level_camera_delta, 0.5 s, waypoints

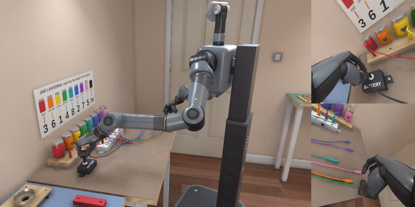R 108 557 1413, 0 100 0, -73 1 69, 8, tips 17 29 108, 25 64 109, 6 44 75, -13 40 66. L -315 546 876, -13 99 -1, 98 13 11, 0, tips 24 -46 120, 25 -64 124, 6 -35 75, -12 -33 68. Base. Camera 617, 0 31 95, 100 -1 0

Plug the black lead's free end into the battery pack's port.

R499500500500500500500t500500500i500501499m500500500r500500500 L501506499500500499500t502494499i500509497m500500500r500500500 B500500500
